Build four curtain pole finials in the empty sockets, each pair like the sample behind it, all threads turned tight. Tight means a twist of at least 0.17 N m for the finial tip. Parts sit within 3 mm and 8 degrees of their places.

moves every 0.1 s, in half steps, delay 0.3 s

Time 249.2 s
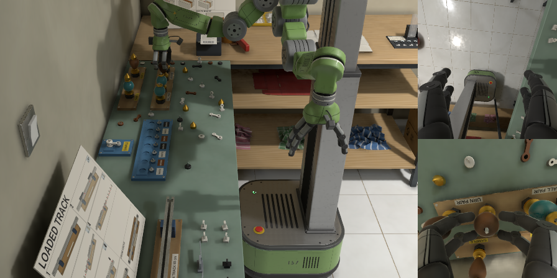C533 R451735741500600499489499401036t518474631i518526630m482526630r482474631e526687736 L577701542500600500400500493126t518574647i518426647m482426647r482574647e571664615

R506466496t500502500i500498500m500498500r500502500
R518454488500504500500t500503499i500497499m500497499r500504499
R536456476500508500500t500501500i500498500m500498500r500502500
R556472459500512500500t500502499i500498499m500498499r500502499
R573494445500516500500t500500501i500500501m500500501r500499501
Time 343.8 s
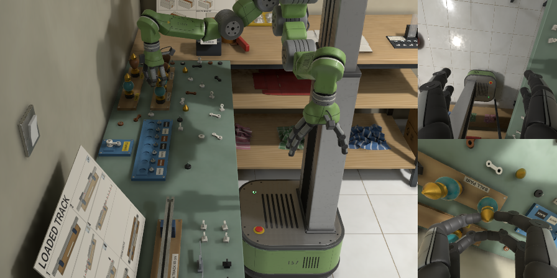C533 R447729692500600499530499404017t517484631i518517631m482504629r482494629e519678716 L577701542500600500400500493126t518574647i518426647m482426647r482574647e571663615

R504500514500584502500
R506500514500584502500
R508500514500584500500
R510500512500584500500
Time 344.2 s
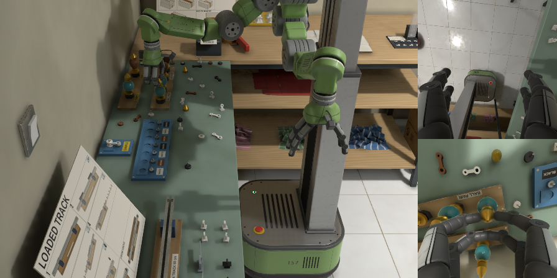C533 R447729695500600499466500406017t517484631i518517631m482504629r482494629e520679718 L577701542500600500400500493126t518574647i518426647m482426647r482574647e571663615

R510500510500584500500
R512500510500584502500
R514500508500584502500
R512500506500578500500
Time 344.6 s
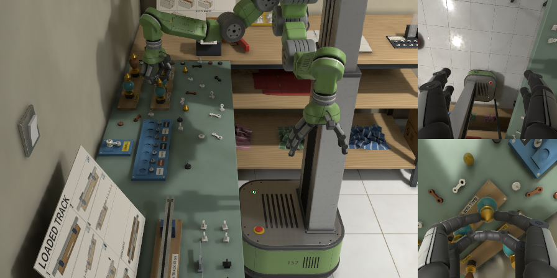C533 R449729697500600500419500441017t516484631i518517631m482504629r482494629e521681719 L577701542500600500400500493126t518574647i518426647m482426647r482574647e571663615

R508500504500552500500
R506502502500522500500t503520485i499471479
hold
Ri499471479
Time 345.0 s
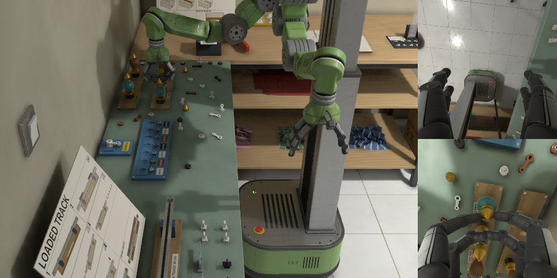C533 R451729698499600500401499488017t516484632i518517631m482504629r482494629e523683720 L577701542500600500400500493126t518574647i518426647m482426647r482574647e571663615

R502502498t499517490i499477486m500480485r500520486
Rt498508497i500491497m500492496r500508496
Rt499500501i500500501m500499500r500500501
Rt500498501i500501500m500501500r500499500
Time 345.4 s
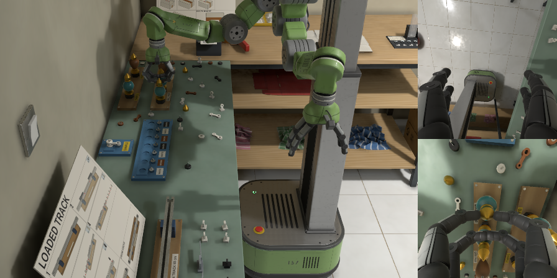C533 R451729698499600500401499490018t521483631i518517631m482504629r482494629e524683720 L577701542500600500400500493126t518574647i518426647m482426647r482574647e571663615

Rt500496501i500502500m500501500r500498500
Rt500496502i500503500m500502499r500498499
Rt500494500i500506500m500507499r500494499
Rt499488500i500511499m500517500r500484500
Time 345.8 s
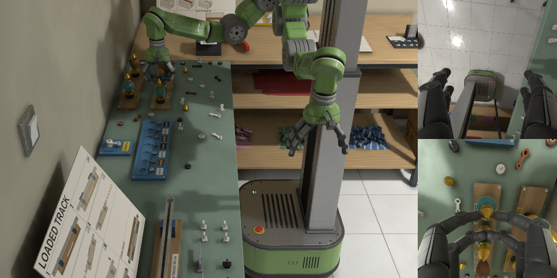C533 R451729698499600500400499491020t519482631i518518631m482506631r482492630e524683720 L577701542500600500400500493126t518574647i518426647m482426647r482574647e571663615

Rt499491499i500507499m500517500
Rt499497500i500503500m500513501
Rt500503499i500499500
Rt500504499
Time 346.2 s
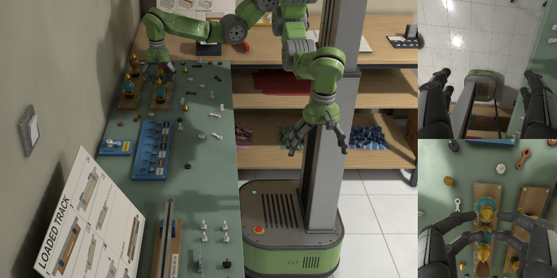C533 R451729698499600500400499490039t519471632i518526631m482519630r482480630e524683719 L577701542500600500400500493126t518574647i518426647m482426647r482574647e571663615

Rt500503499r500499500
hold
hold
hold
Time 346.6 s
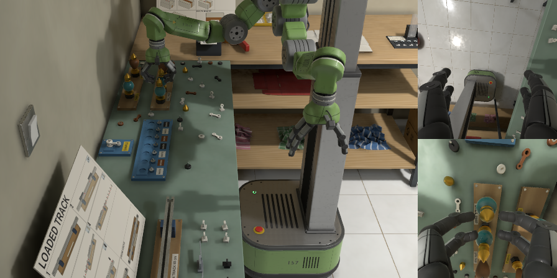C533 R451729698499600500400499490035t518475631i518526631m482525631r482475630e524683719 L577701542500600500400500493126t518574647i518426647m482426647r482574647e571663615

R498498500500474500500i500499500m500499500r500501500
R494498500500452500500t500504498i500494497m500493497r500506498
R496498500500462500500t500502500i500498500m500498500r500502500
Rt500504500i500495500m500495500r500504500
Rt500503501m500496501r500504501
Ri500496501
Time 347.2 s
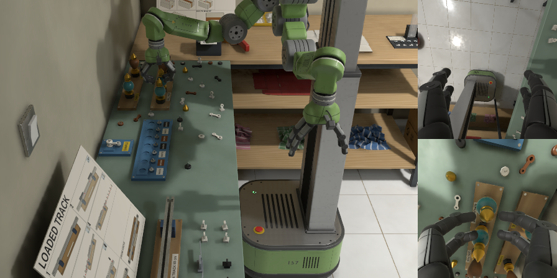C533 R450729697499600500405499470030t518477630i518523629m482522630r482478630e523682719 L577701542500600500400500493126t518574647i518426647m482426647r482574647e571663615

Rt500503500i500495500m500495500r500504500
Rt500504500i500495500m500495500r500505500
Ri500495500m500495500
R502500502t500499500i500501500m500495500r500504500
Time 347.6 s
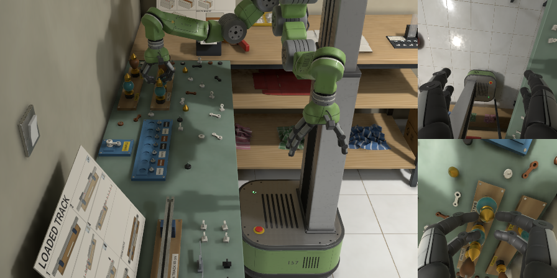C533 R450729697499600500405499468024t518480631i518519631m482517630r482482630e523682719 L577701542500600500400500493126t518574647i518426647m482426647r482574647e571663615

Rm500495500r500505500
Ri500501499m500495500
Rm500495501r500504501
Rm500495500r500505500
